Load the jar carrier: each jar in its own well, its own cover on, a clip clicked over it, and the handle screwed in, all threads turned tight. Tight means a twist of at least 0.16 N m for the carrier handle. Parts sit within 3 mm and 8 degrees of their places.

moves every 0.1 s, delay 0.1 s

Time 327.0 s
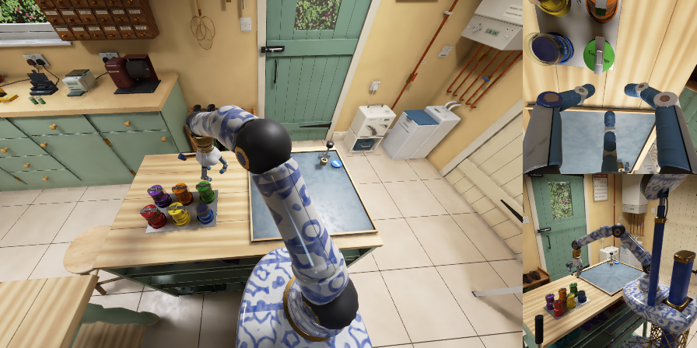C550 R455644375495600508527494596050t500467646i529516647m472516646e505553310 E496550

R547492525499480498500
R550492526499481498500
R550492526499481498500
R550492527499481498500
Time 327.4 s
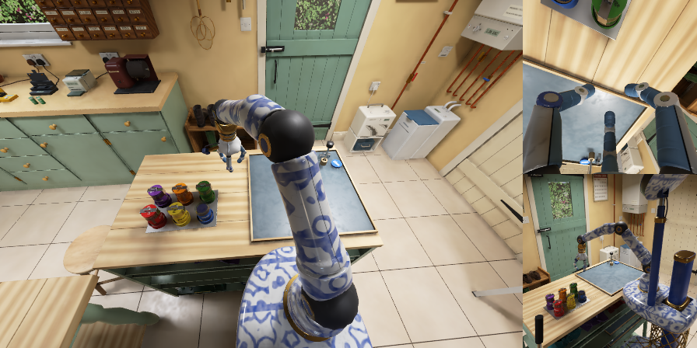C550 R475641385496600505498495600050t500467646i529516647m472516646e516552315 E496550

R551493527499480498500
R551493527500480498500
R550492527500480497500
R550492527500480497500
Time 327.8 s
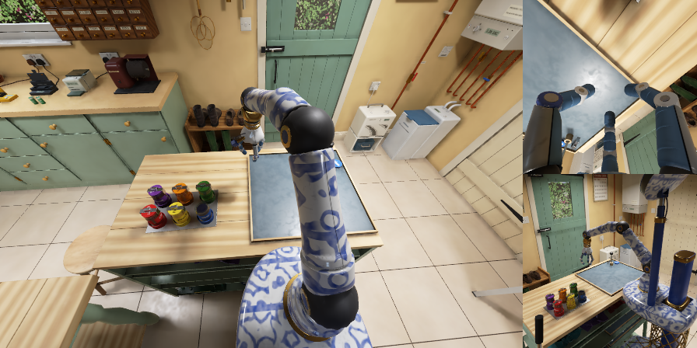C550 R496638396496600503469496595050t500467646i529516647m472516646e526554320 E496550

R549493526500481498500
R549493525500481498500
R544494523500480498500
R540496522500480497500
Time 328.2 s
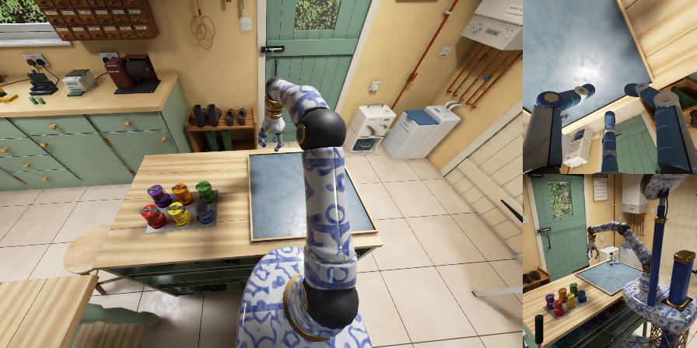C550 R517634407498600502443497582050t500467646i529516647m472516646e534559327 E496550

R536499519501483498500
R532501517501486498500
R526505514500491499500
R519509510500497499500
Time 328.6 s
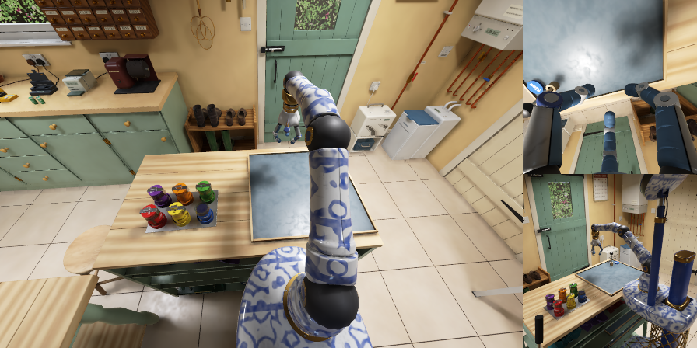C550 R533634416500600503424498565050t500467646i529516647m472516646e541567333 E496550

R511507506
hold
hold
hold
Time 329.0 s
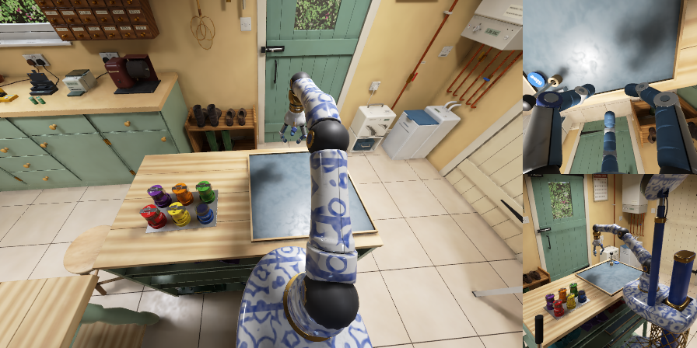C550 R538636419500600503422499563050t500467646i529516647m472516646e543571336 E496550

hold
hold
R499500500
hold
R499500499
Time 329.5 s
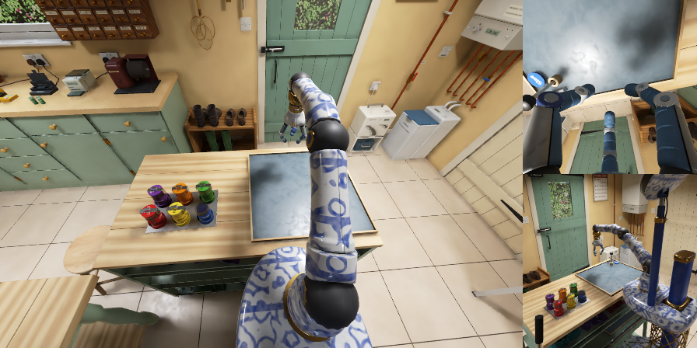C550 R538636419501600503422499563050t500467646i529516647m472516646e543571336 E496550

hold
R500499500
hold
B500497500
B500489500
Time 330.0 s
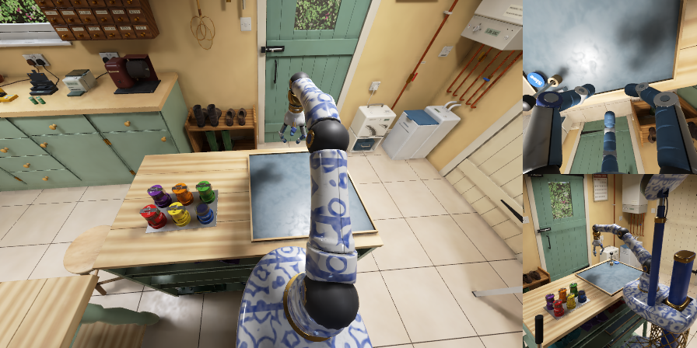C550 R538636419501600503422499563050t500467646i529516647m472516646e543571336 E496550

B500478500
B501466500
B501457500
B501450501
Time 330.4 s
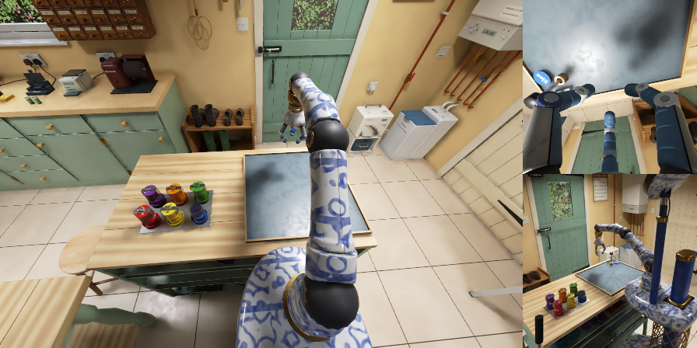C550 R538636419501600503422499563050t500467646i529516647m472516646e543571336 E496550

B501446501
B501445500
B501447500
B501452500
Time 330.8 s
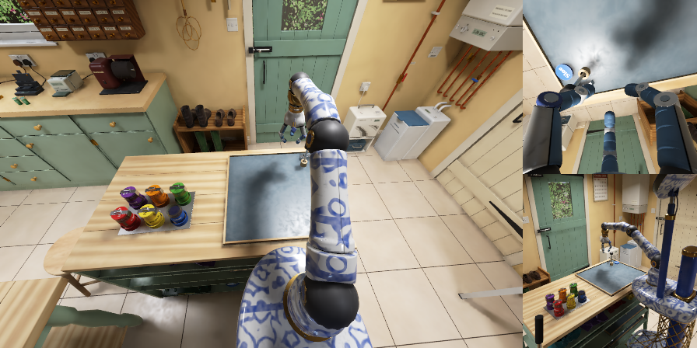C550 R538636419501600503422499563050t500467646i529516647m472516646e542571336 E496550

B501459501
B501469500
B501480500
B500491500
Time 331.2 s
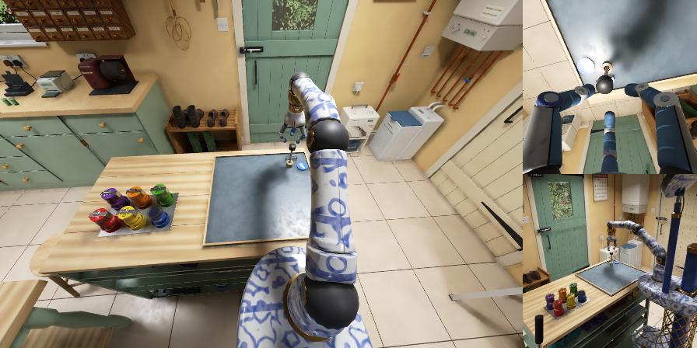C550 R538636419500600503422499563050t500467646i529516647m472516646e542571336 E496550

hold
hold
hold
hold
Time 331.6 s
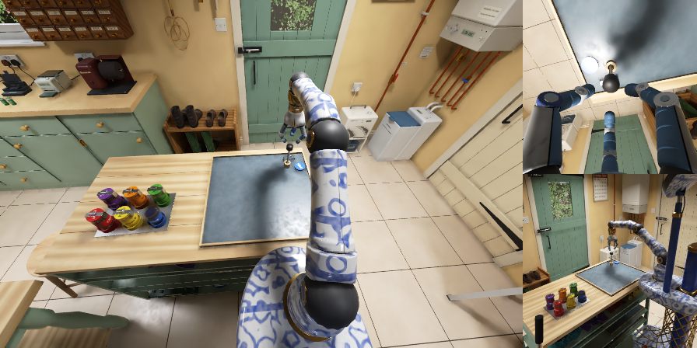C550 R538636419501600503422499563050t500467646i529516647m472516646e543571336 E496550

hold
hold
R499508499499500500500
R498516498497500501500
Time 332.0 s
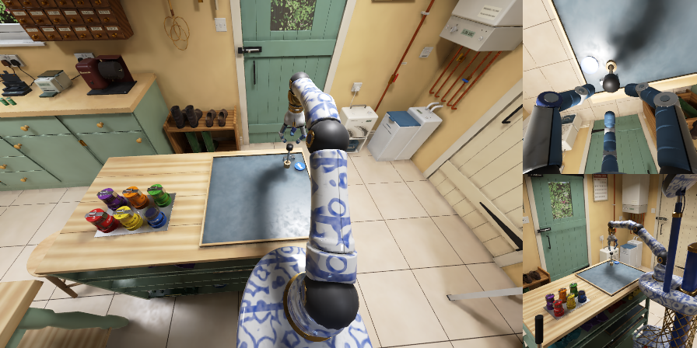C550 R538636419501600503422499563050t500467646i529516647m472516646e542571336 E496550

R498521498
R499523499t500502500i498499500m502499500
R500520499t500507500i493496500m507496500
R500515500t500511500i490494500m510494500
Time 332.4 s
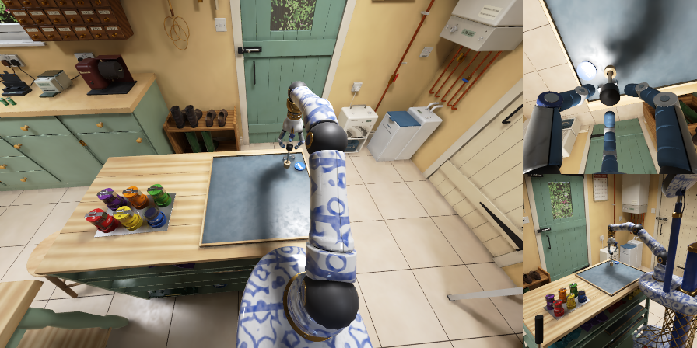C550 R537645418500600500422500563048t500468646i528516647m473516646e543573337 E496550

R500508500t500511500i489494500m510494500
Rt500501500i497498499m503499499
R500500500t500507497i489494495m511494495
Rt500515492i480488488m520488488
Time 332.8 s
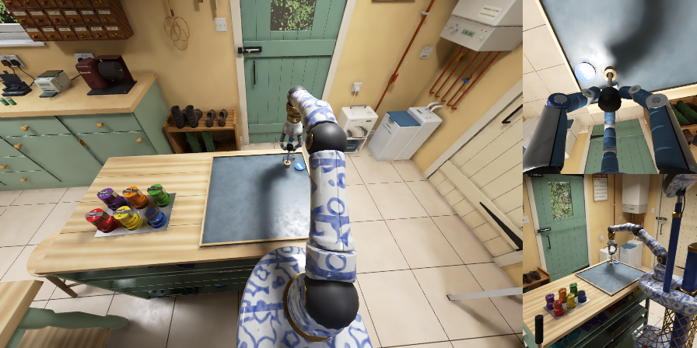C550 R537648418500600500423500563031t500476647i521511647m480511647e543574337 E496550

Rt500521490i475486484m525486484
Rm524486485
Rt500519491
Ri476487486
R500498500m523486486
R500490500
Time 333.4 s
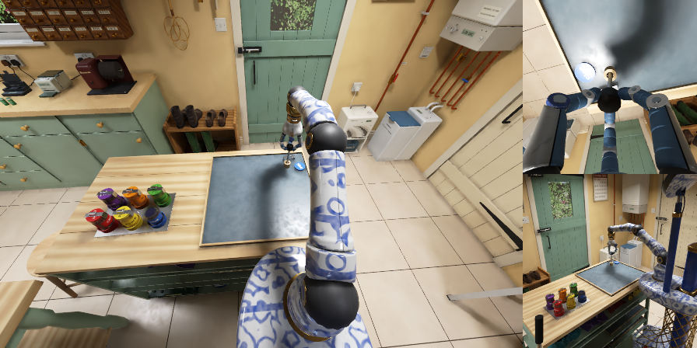C550 R537649418500600500423500563027t500477645i519511646m482511645e543574337 E496550

R500482500
R500475500
R498472498
R492473495
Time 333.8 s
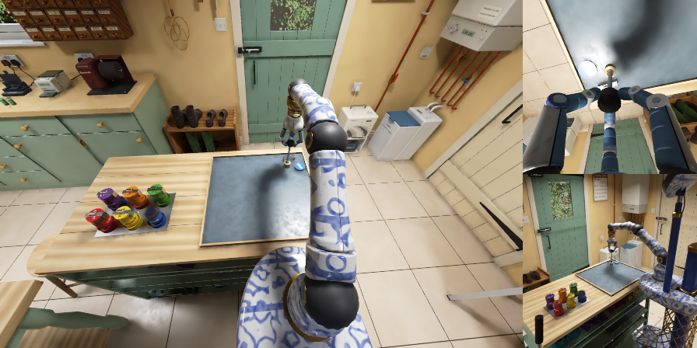C550 R537641418500600500422500563027t500477645i519511646m482510645e543573337 E496550

R484477491500499500500
R477483486500495500500
R472487483500489500500
R469490481500484500500
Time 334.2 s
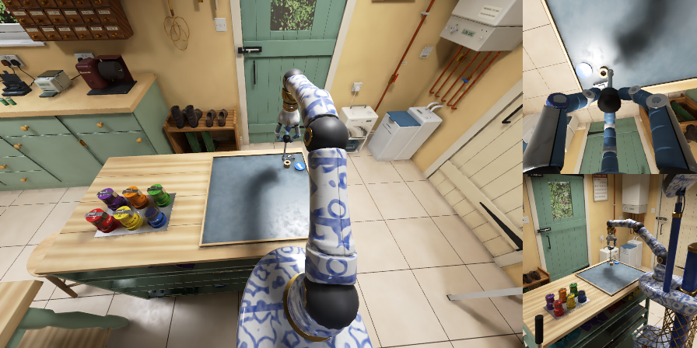C550 R530632414500600501419500559027t500477645i519511646m482510645e540567333 E496550

R467492480500482500500
R464493479500482500500
R461494476499482500500i477486486
R457494474499481500500
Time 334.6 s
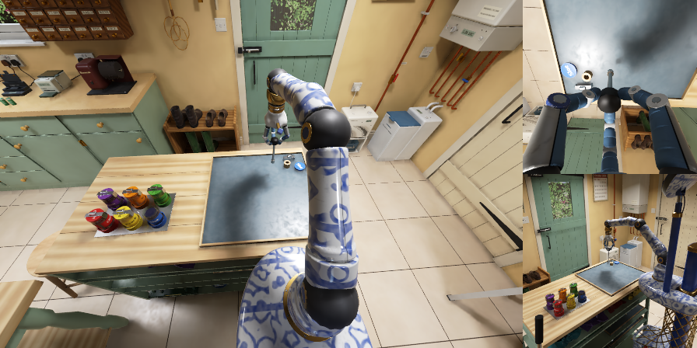C550 R515629405500600501407500536027t500477645i519511646m482510645e536559327 E496550

R455494474500481500500
R455494474500482500500
R455495473500482500500
R455495473500481500500
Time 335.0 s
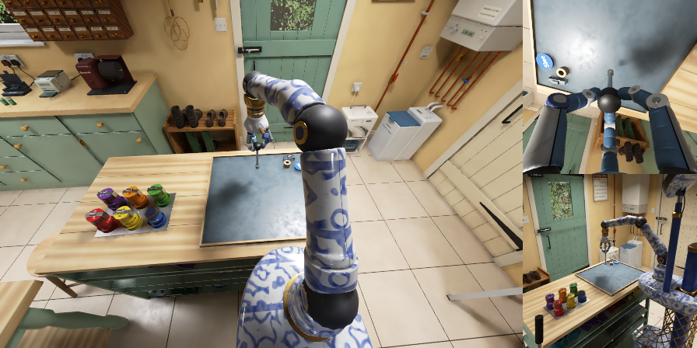C550 R496627394500600501400500510027t500477645i519511646m482510645e531553320 E496550

R455494473499481501500
R455494474499481501500
R455495474500481500500
R455494473500482500500
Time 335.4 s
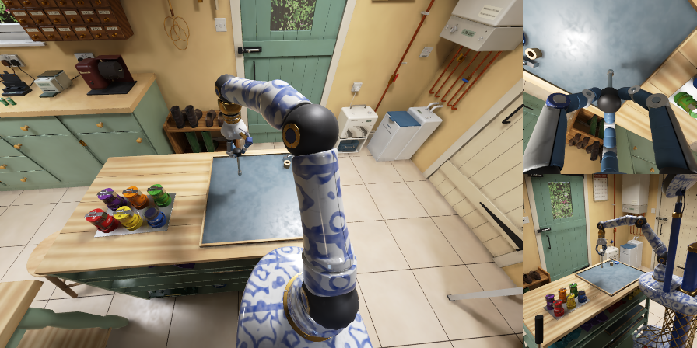C550 R477624382500600501402500481027t500477645i519510646m482510645e525550316 E496550

R455494473500482501500
R455494473500482501500
R456495474500482500500
R457495475499481500500
